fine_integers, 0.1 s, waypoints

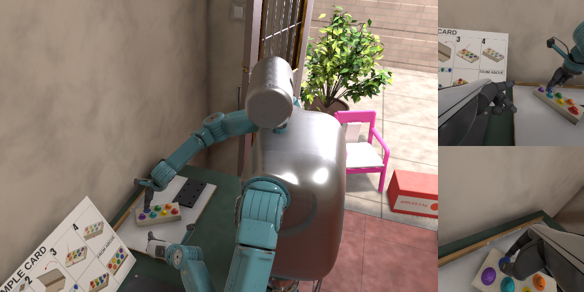R 548 -74 64, 20 33 -92, 44 -87 -22, 4, tips 15 31 124, 16 56 126, 6 45 65. L 392 122 104, 17 -68 -71, -97 -24 0, 0, tips 51 -87 90, 16 -57 126, 6 -44 74. Base. Camera -14 894 1117, 22 -79 -58, -96 -28 1
54772,-7437,6381,-27615,-5963,-3841,450,1473,3087,12428,1603,5620,12572,625,4452,6488,39173,12211,10404,19982,-15614,8234,0,5143,-8715,9032,1565,-5660,12632,617,-4373,7433,0,0,0

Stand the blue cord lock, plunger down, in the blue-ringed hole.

54892,-7579,5769,-27593,-6077,-3885,0,1507,3569,12315,1700,5035,12378,622,4477,6471,39174,12207,10406,19981,-15613,8235,0,3043,-4515,8032,1144,-5338,12488,638,-4368,7512,-34,1,-1
